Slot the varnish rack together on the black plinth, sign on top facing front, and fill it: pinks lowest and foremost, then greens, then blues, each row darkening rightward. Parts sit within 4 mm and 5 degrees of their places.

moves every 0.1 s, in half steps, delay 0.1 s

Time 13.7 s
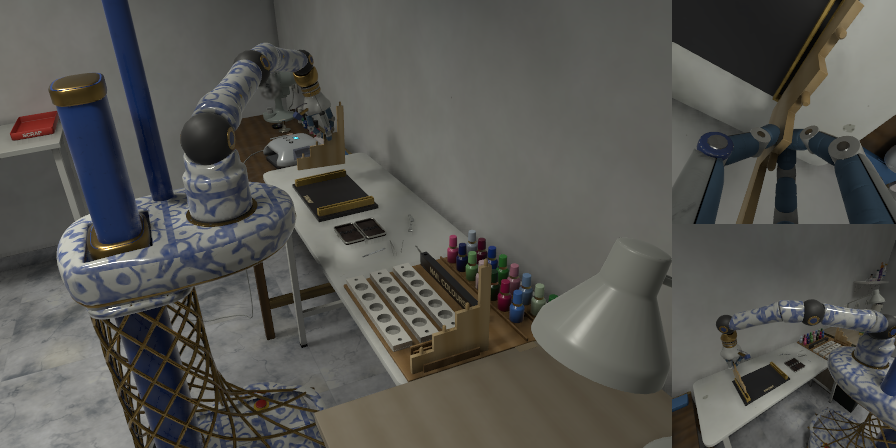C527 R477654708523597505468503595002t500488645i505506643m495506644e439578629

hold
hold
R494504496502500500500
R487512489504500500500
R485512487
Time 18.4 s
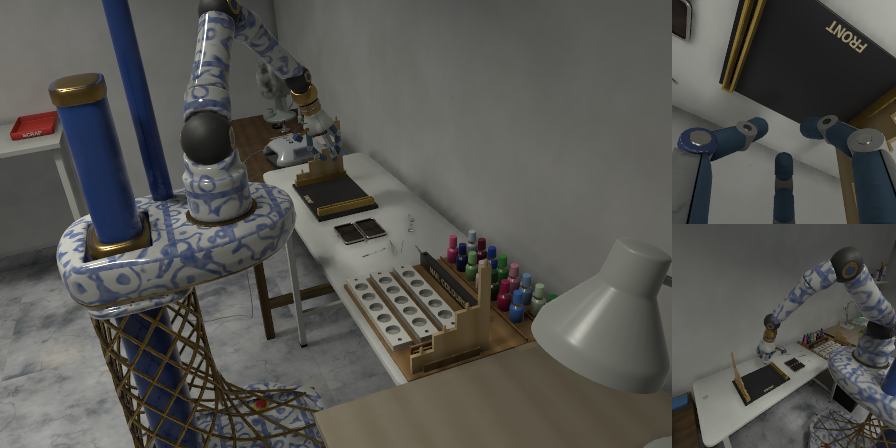C527 R483654660528596510468499595034t500475646i521513646m479512646e429537609

R532500392e527462456
R536500394e533464456
R540498395e540468455
R544498397e544472453
R550498400
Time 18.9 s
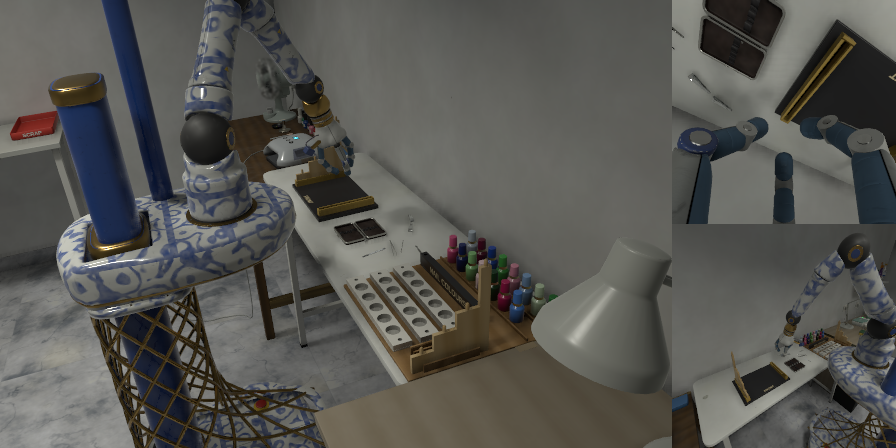C527 R493653632528596510468499595034t500475646i521513646m479512646e439527597

R556498402
R560496404
R563496407
R565496409
R569494409
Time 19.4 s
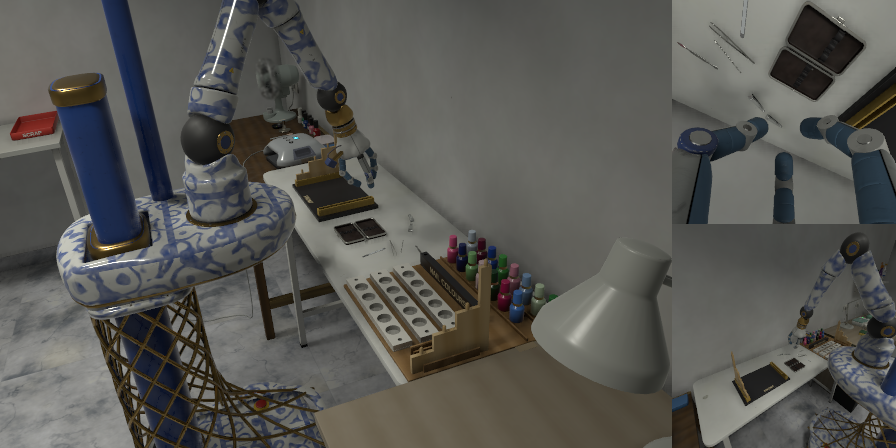C527 R509653607528596510468500595034t500475646i521513646m479512646e455523581

R567494407
R563496407
R560496404
R556494400
R552494398
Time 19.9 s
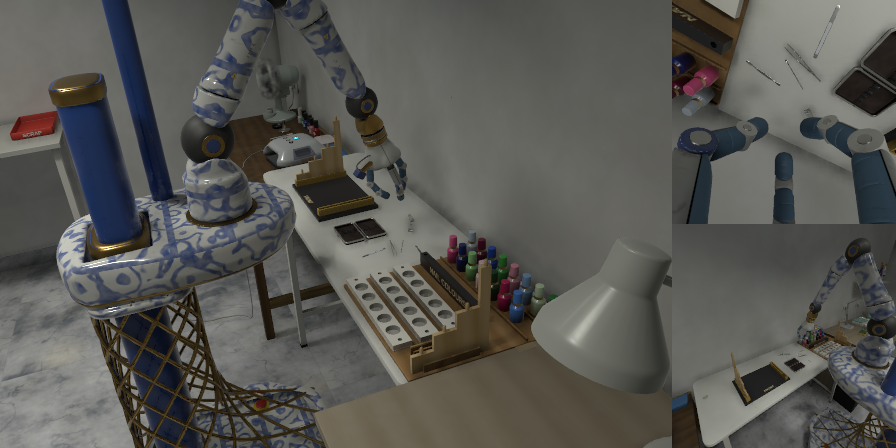C527 R526651582527596510468500595034t500475646i521513646m479512646e467523561

R548494395
R542496395
R538494393e511508433
R533494390
R527496390
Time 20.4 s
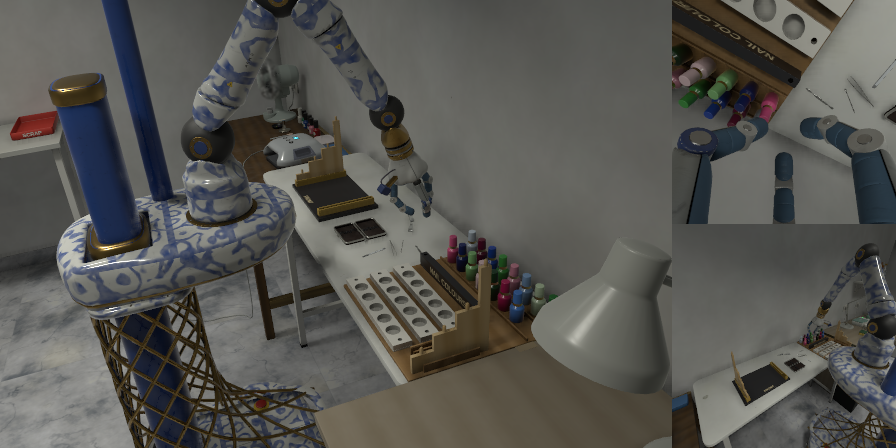C527 R537650554527596510468499595034t500475646i521513646m479512646e471525541

R523496387
R519494389
R513494389
R507496388
R503496388
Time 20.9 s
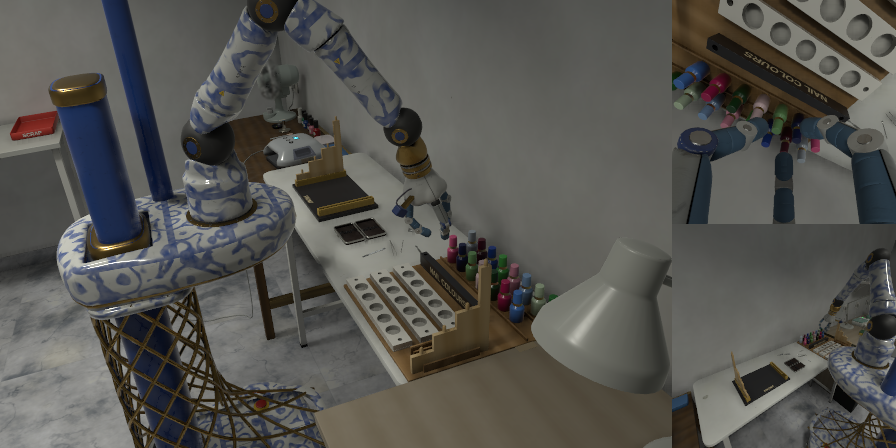C527 R542649524527596510468499595034t500475646i521513646m479512646e470529522

R499496388
R495496389498500500500
R491496389
R491496389
R490496391e488520453
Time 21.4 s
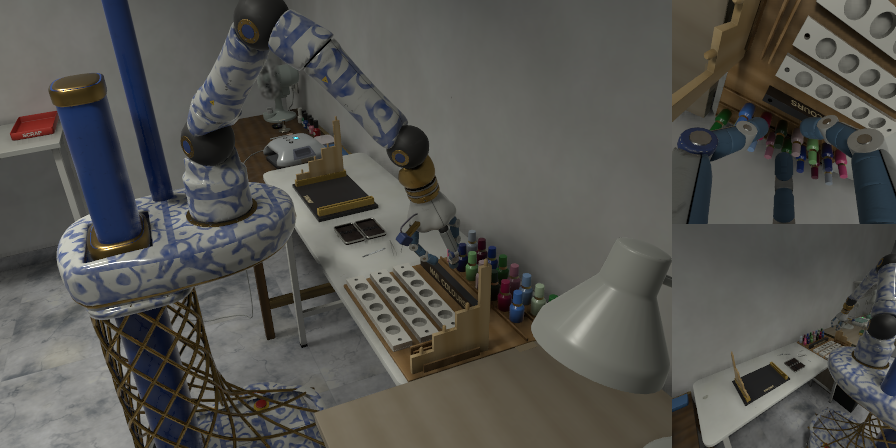C527 R541648494527596510468499595034t500475646i521513646m479512646e465534507

R492496401e489520461
R492498419e493522465
R496508446e498522474
R502516468e505518482
R505514488e507512492
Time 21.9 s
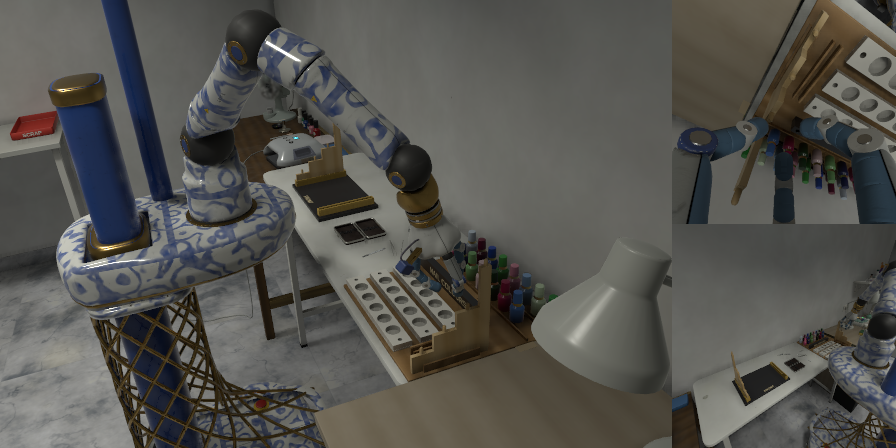C527 R539649475527596510468499595034t500475646i521513646m479512646e464540498

R502506498
hold
hold
R506514500
R510530503502500498500
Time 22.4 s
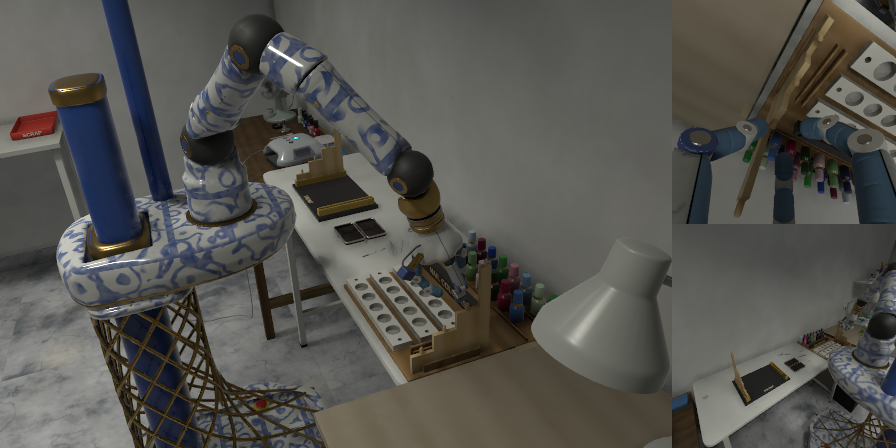C527 R540651475527596510468500595034t500475646i521513646m479512646e465541497

R512540503
R512540505
R512538505500500500500
R512536505
R508532503
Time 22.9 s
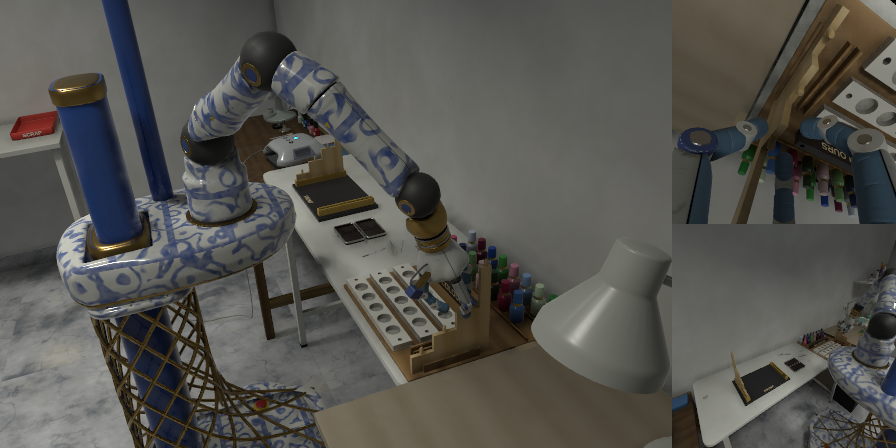C527 R543662476528595511468499595034t500475646i521513646m479512646e469548494

R506524502
R504514502
hold
hold
hold
Rt500505500i497498500m504498500
